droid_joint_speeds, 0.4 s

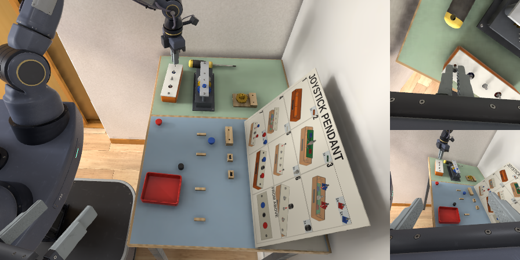R joints 35 -6 1 125 53 80 27, 330 -191 1121, 32 89 -32, 90 -18 40, 110. L joints 54 38 30 85 137 -58 18, 442 494 869, 0 0 -100, 46 -89 0, 7. Torso joints 515. Base. Camera 543 -302 1524, -1 57 -82, 100 4 1

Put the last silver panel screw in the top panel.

[0.00, 0.00, 0.00, 0.00, 0.00, 0.00, 0.00, 0.00, 0.00, 0.03, -0.02, 0.02, -0.03, 0.05, 0.02, 1.00, 0.000, 0.000, 0.000, 0.000]
